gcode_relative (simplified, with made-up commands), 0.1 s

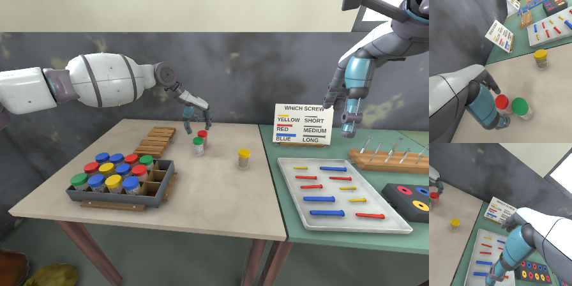R 670 -116 305, 0 0 -100, 100 0 0, 119, tips 21 -14 152, 30 130 154, 6 130 155. L 856 304 102, -2 0 -100, -70 71 1, 39, tips 21 -17 153, 22 -99 155, 8 -55 93. Camera 261 28 454, 79 27 -55, 32 -95 0

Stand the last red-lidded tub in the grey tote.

T1 G91 G1 X0.0 Y0.1 Z0.0
T2 G91 G1 X5.4 Y-2.3 Z-0.2 A0.0 B0.0 C-0.4 S39.0
